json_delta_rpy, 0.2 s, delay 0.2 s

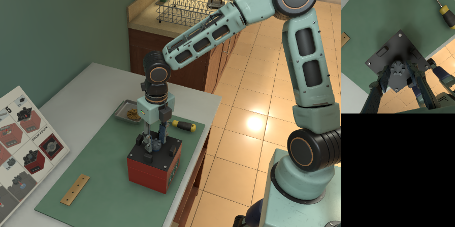R 464 7 178, 0 0 -100, -44 -90 0, 47. Base. Camera 223 575 855, 24 -70 -67, -93 -36 5

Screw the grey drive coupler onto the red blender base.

{"arm": {"position": {"x": -0.1, "y": 0.3, "z": 0.3}, "rotation": {"roll": 0.0, "pitch": 0.0, "yaw": 11.1}, "grip": 0.05}}
